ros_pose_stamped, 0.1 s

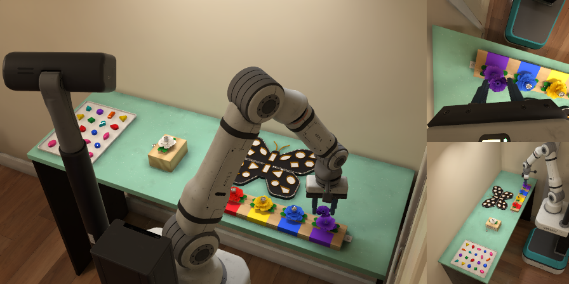R 411 -239 95, 0 0 -100, -35 94 0, 41. Base. Camera -612 -449 1267, 66 36 -66, 44 -90 -5
pose: {position: {x: 0.4108, y: -0.2390, z: 0.0953}, orientation: {x: 0.177, y: -0.984, z: -0.001, w: 0.001}}
gripper: {position: 0.0406}
base: {forward: 0.0000, left: 0.0000, turn_left: 0.000}

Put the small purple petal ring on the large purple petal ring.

pose: {position: {x: 0.4110, y: -0.2506, z: 0.0811}, orientation: {x: 0.176, y: -0.984, z: 0.002, w: 0.001}}
gripper: {position: 0.0298}
base: {forward: -0.0002, left: 0.0000, turn_left: 0.000}
